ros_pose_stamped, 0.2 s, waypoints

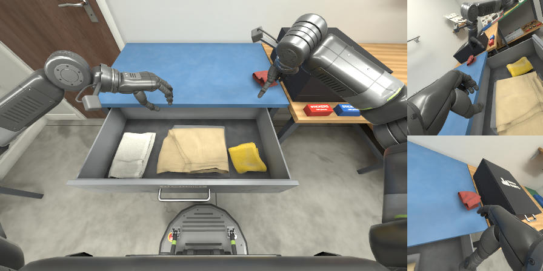R 586 -243 265, 6 9 -99, 80 -60 -1, 96, tips 15 -24 117, 21 113 119, 4 114 121, -12 114 118, -28 112 97. L 480 135 274, 13 -28 -95, -42 85 -31, 31, tips 15 -24 124, 21 -69 125, 4 -70 125, -12 -71 121, -28 -72 109. Base. Head 0 48. Camera 149 0 596, 54 0 -84, 0 -100 0
right_pose: {position: {x: 0.5859, y: -0.2426, z: 0.2654}, orientation: {x: -0.892, y: -0.448, z: -0.046, w: 0.027}}
right_gripper: {position: 0.0960}
right_thumb: {thumb_x: 0.0149, thumb_y: -0.0238, thumb_z: 0.1169}
right_index: {index_x: 0.0208, index_y: 0.1133, index_z: 0.1194}
right_middle: {middle_x: 0.0039, middle_y: 0.1145, middle_z: 0.1208}
right_ring: {ring_x: -0.0123, ring_y: 0.1143, ring_z: 0.1176}
right_little: {little_x: -0.0283, little_y: 0.1118, little_z: 0.0970}
left_pose: {position: {x: 0.4798, y: 0.1348, z: 0.2736}, orientation: {x: -0.224, y: 0.962, z: -0.152, w: 0.034}}
left_gripper: {position: 0.0308}
left_thumb: {thumb_x: 0.0150, thumb_y: -0.0238, thumb_z: 0.1243}
left_index: {index_x: 0.0211, index_y: -0.0694, index_z: 0.1250}
left_middle: {middle_x: 0.0039, middle_y: -0.0697, middle_z: 0.1250}
left_ring: {ring_x: -0.0124, ring_y: -0.0708, ring_z: 0.1214}
left_little: {little_x: -0.0278, little_y: -0.0724, little_z: 0.1093}
base: {forward: 0.0000, left: 0.0000, turn_left: 0.000}
head: {pan: -0.002, tilt: 0.838}

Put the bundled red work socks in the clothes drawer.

right_pose: {position: {x: 0.6562, y: -0.2614, z: 0.2742}, orientation: {x: -0.935, y: -0.346, z: -0.078, w: 0.008}}
right_thumb: {thumb_x: 0.0149, thumb_y: -0.0161, thumb_z: 0.1202}
right_index: {index_x: 0.0208, index_y: 0.1113, index_z: 0.1204}
right_middle: {middle_x: 0.0039, middle_y: 0.1134, middle_z: 0.1212}
right_ring: {ring_x: -0.0123, ring_y: 0.1123, ring_z: 0.1186}
right_little: {little_x: -0.0283, little_y: 0.1098, little_z: 0.0980}
left_pose: {position: {x: 0.4797, y: 0.1352, z: 0.2736}, orientation: {x: -0.224, y: 0.962, z: -0.152, w: 0.034}}
left_gripper: {position: 0.0313}
left_thumb: {thumb_x: 0.0151, thumb_y: -0.0233, thumb_z: 0.1243}
left_index: {index_x: 0.0211, index_y: -0.0695, index_z: 0.1250}
left_middle: {middle_x: 0.0039, middle_y: -0.0698, middle_z: 0.1249}
left_ring: {ring_x: -0.0124, ring_y: -0.0708, ring_z: 0.1213}
left_little: {little_x: -0.0279, little_y: -0.0726, little_z: 0.1093}
base: {forward: 0.0006, left: -0.0003, turn_left: 0.001}
head: {pan: -0.002, tilt: 0.833}
